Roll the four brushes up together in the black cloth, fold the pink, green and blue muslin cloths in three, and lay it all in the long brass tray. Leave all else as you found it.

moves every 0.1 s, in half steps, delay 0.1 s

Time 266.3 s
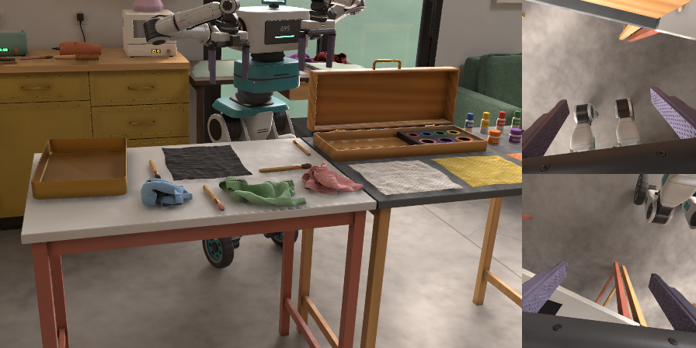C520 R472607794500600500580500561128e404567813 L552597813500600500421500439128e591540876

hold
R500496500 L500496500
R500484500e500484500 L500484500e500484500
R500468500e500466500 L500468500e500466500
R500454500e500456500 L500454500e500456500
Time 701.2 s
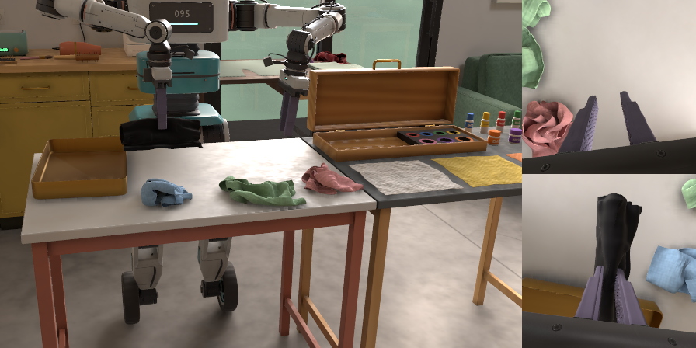C520 R427616665500600500526500403017e354531679 L522621681491600500471498596036e556544749

R448498466500502500500 L539496477501500487500
R447500464 L539498477499500490500
R447502462 L526500487500500494500
R446502461498502501500
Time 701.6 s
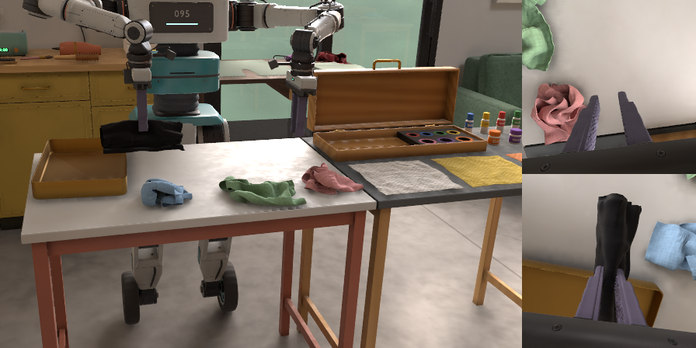C520 R414616656500600500525500403017e345532681 L530620676499600500471499596030e554543746

R443500457
R443500455
R443502457
R446502459500502500500
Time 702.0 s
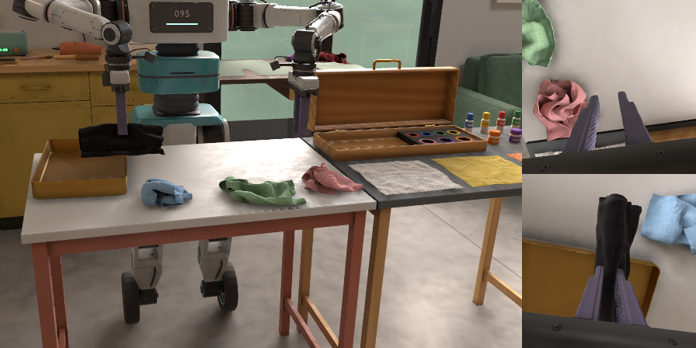C520 R403616648500600500524500403017e337534684 L530620676500600500471500596030e554543746

R448502460
R450502461
R455504464499502502500e491502505
R460504467e493500504
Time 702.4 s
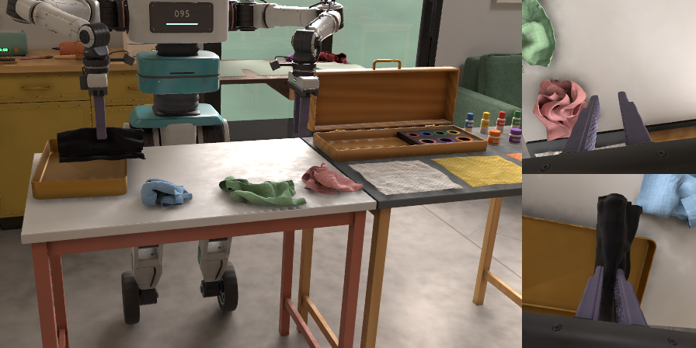C520 R392617640500600500523500403017e333536686 L530620676500600500471500596030e554543746

R468502473498502501500e493500504
R473504478
R479506483
R482510486
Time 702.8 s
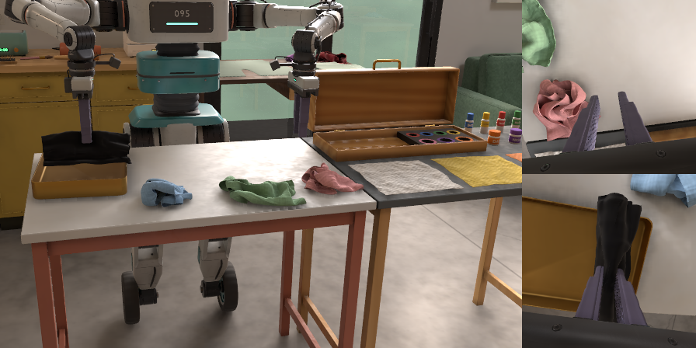C520 R385618634500600500522500402017e332537687 L530620676500600500471500596030e554543746

R484514488
R487516489
R492514492
R495510495
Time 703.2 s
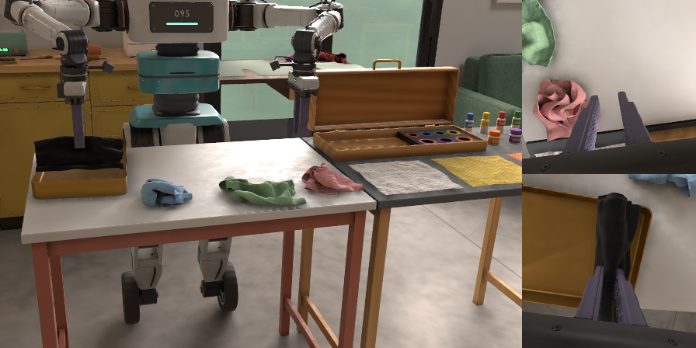C520 R381621631500600499522499402017e332538686 L530620676500600500471500596030e554543746

hold
R500502500
hold
hold
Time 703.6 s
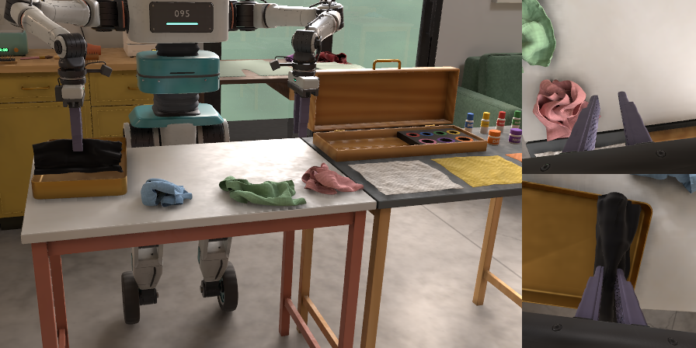C520 R381622631500600499522499402017e332539686 L530620676500600500471500596030e554543746

hold
hold
R500506508
R502514516
R500520516
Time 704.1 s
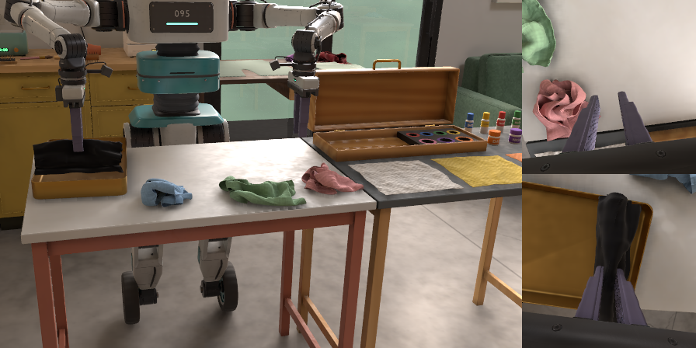C520 R381624633500600499522499402017e331539687 L530620676500600500471500596030e554543746

R501520512
R501520510502500499500
R500518506
R499520502
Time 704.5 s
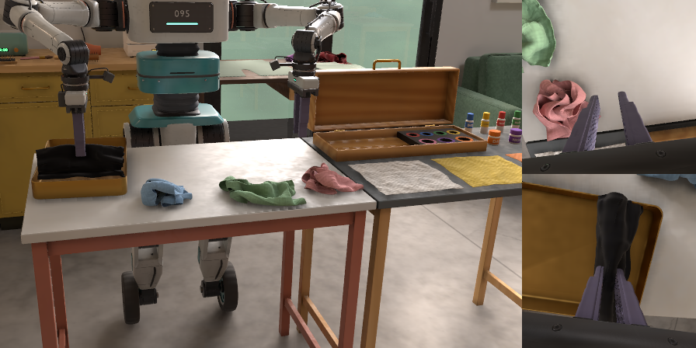C520 R381628635500600500522500403017e331541687 L530620676500600500471500596030e554543746

R500522500
R500522500
R501522498
R501520498
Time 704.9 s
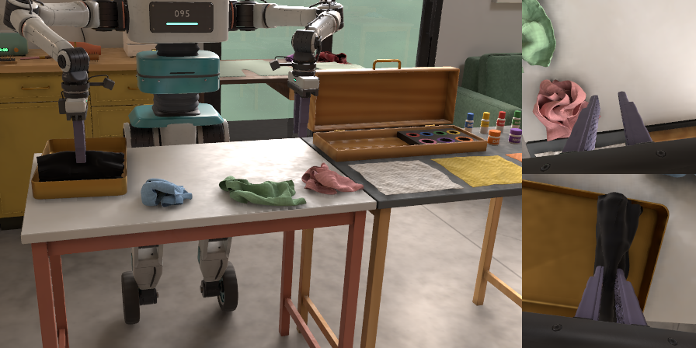C520 R381632635500600500522500402017e331543686 L530620676500600500471500596030e554543746

R501518498
R502512493
R503510487
R506508482
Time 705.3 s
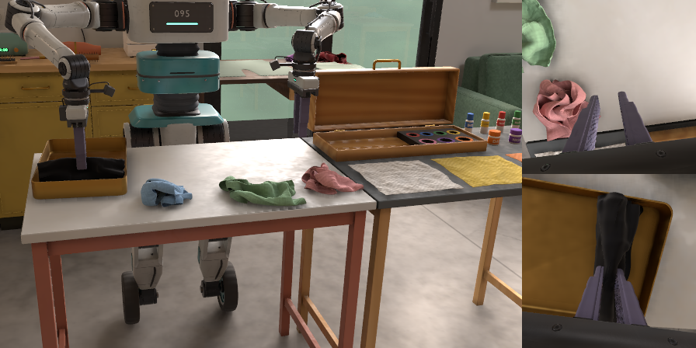C520 R382636633500600500522500402017e333545685 L530620676500600500471500596030e554543746

R506508478
R506508476
R504508476
R505508480
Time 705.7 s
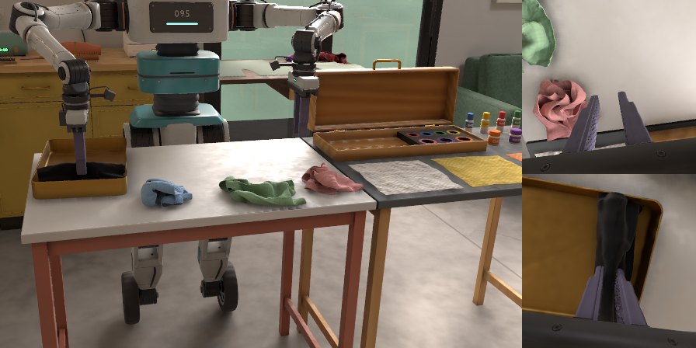C520 R383638628500600500522500402017e338546683 L530620676500600500471500596030e554543746

R506508482
R504510484
R501512489
R502512493
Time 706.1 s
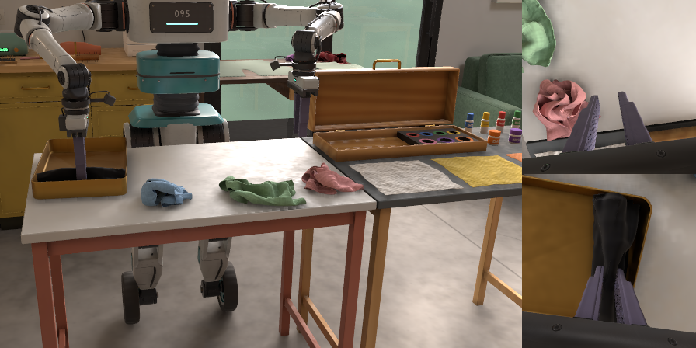C520 R384640625500600500522500402017e341548681 L530620676500600500471500596030e554543746

R501512496
R499514498
R500514500
R500512500
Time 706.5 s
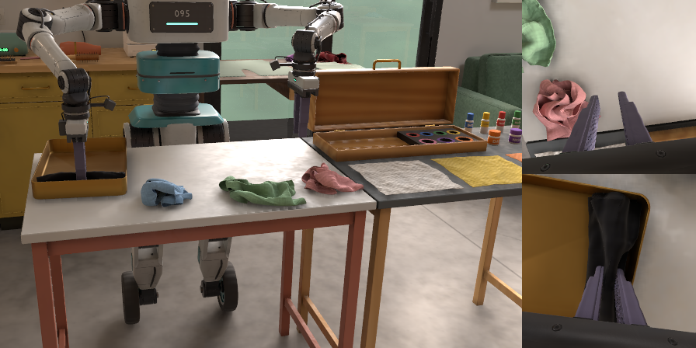C520 R384643624500600500522500402017e342550681 L530620676500600500471500596030e554543746

R500508500
hold
R498504501500498500500
Re500496500
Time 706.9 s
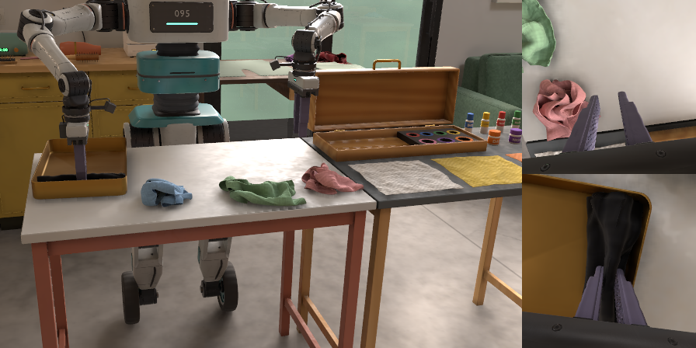C520 R384644624500600500523499403017e342550681 L530620676500600500471500596030e554543746

R498504501500500500500
hold
hold
R499502502500500500490
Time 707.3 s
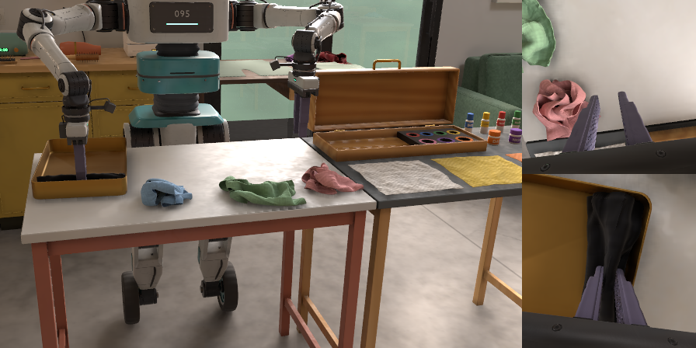C520 R384644624500600499523499403017e342550681 L530620676500600500471500596030e554543746

R499502504502500499510
hold
hold
hold
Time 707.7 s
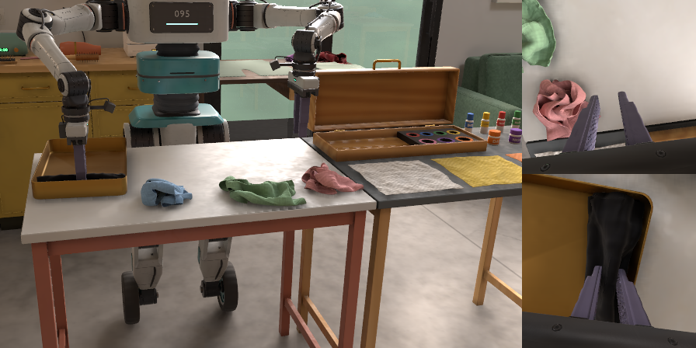C520 R384645625501600500523500403027e342550681 L530620676500600500471500596030e554543746

hold
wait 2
R500496500
R500492500
R500488500
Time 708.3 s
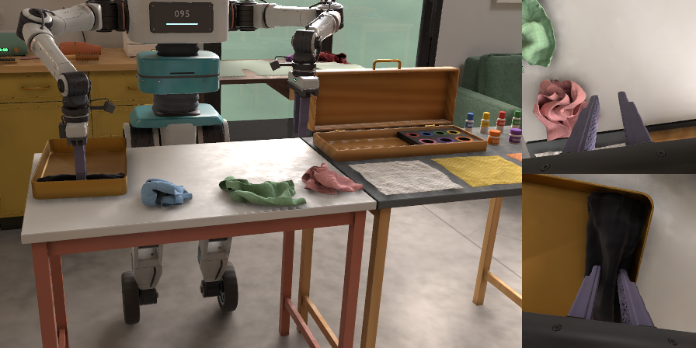C520 R384644625501600500523500403027e342549681 L530620676500600500471500596030e554543746

R500484500500500500503
R500480500
R498478501500500500506
R499472502
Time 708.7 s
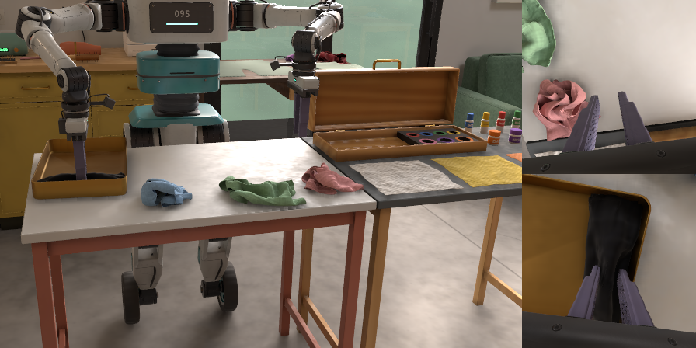C520 R384640625501600500523500403033e340547681 L530620676500600500471500596030e554543746

R499466504500500500503
R501460504
R497458505500500500504
R497454513
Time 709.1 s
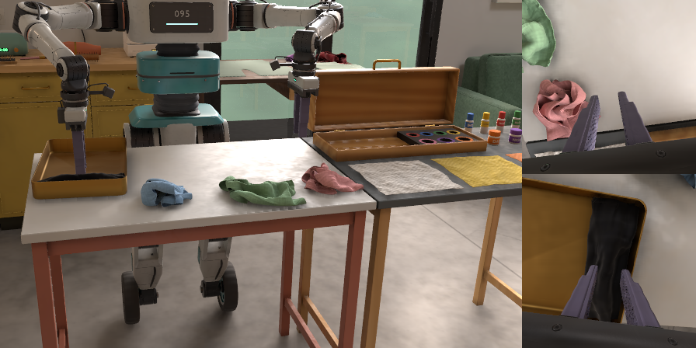C520 R384632626501600500523500403040e338544683 L530620676500600500471500596030e554543746

R495452520501500502505
R493450527
R494452531500500500505e474474517
R495462526e477476516
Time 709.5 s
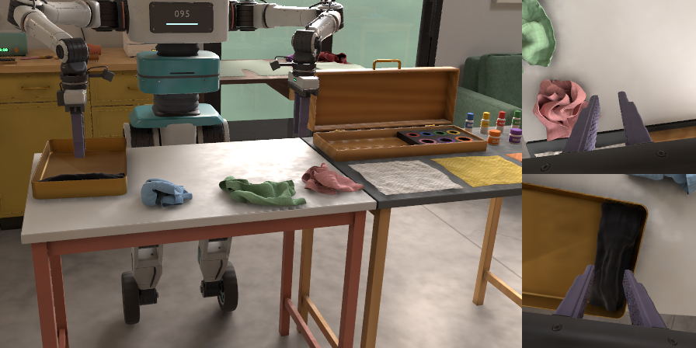C520 R382620631500600499523499403050e332538686 L530620676500600500471500596030e554543746

R495474520
R497488511
R499496502
hold
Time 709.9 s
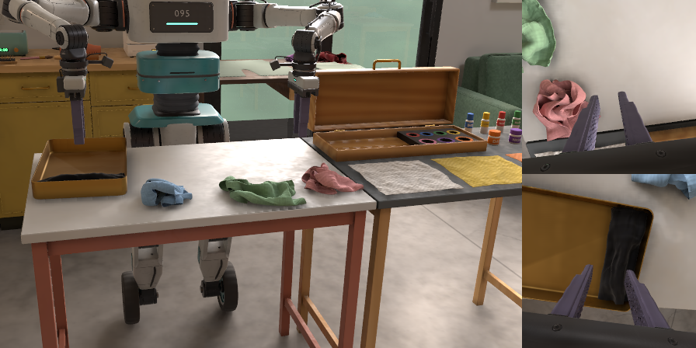C520 R382617634500600499523499403050e330536688 L530620676500600500471500596030e554543746

hold
hold
R505498505 L521510494500504500500
R509496512500498500497 L543520489500510500497
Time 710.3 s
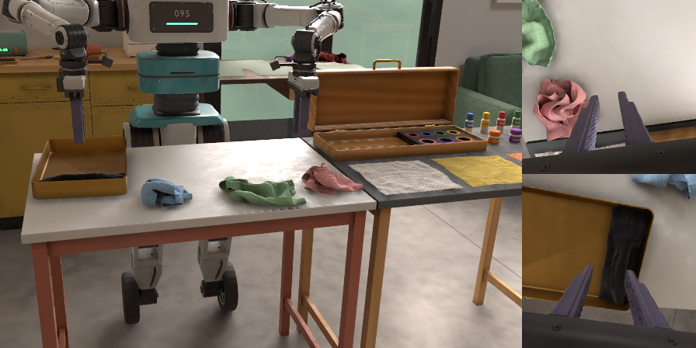C520 R382617634500600499523499403050e330536688 L531621676500600500472500596030e554543746

R514494513 L548526487500510500500
R514494515 L544528488498510499500
R515494517 L538528488498510499500e496504493
R515494519502498499500 L536528488500510500500e496508493
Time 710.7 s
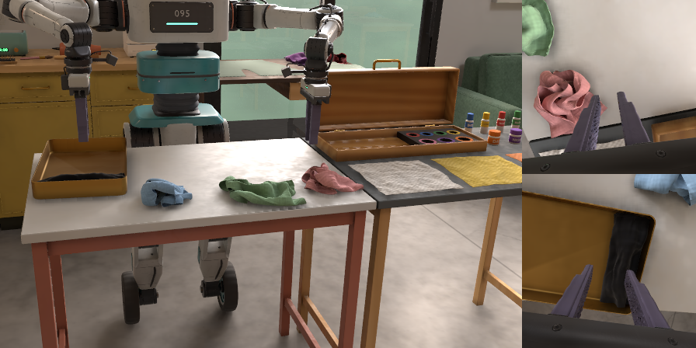C520 R385615638500600499524499403047e330536688 L542628673500600500480500598027e554546745

R515494519 L532528487500510500500e495514491
R517492518500498500500 L528532490499510498500
R517494518 L526536489
R518492520500498500500 L524538489
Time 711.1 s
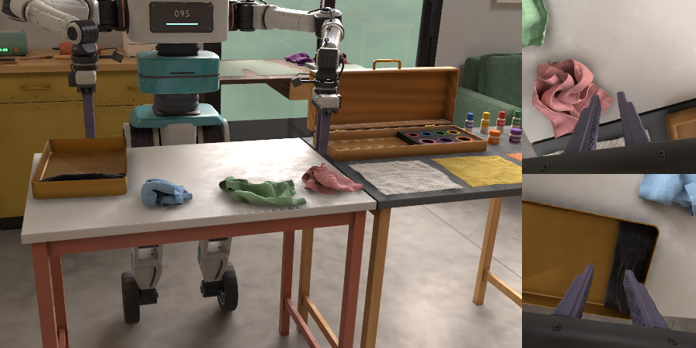C520 R389614642500600499525499403047e330535688 L548634670500600500486500599027e553549743

R518492522500498500497 L522542490500500500500
R520492522 L520542489
R520492522 L514538492
R518492520502498499500 L509532495
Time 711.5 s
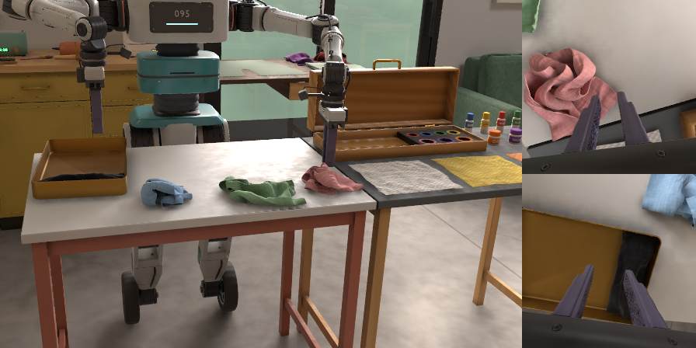C520 R392612646500600499526499403046e331534688 L552642668500600501486499599027e550555740

R518492520 L503526497
R518492520 L501522498
R518494522500498500500 L500520500
R518494520 L500516500
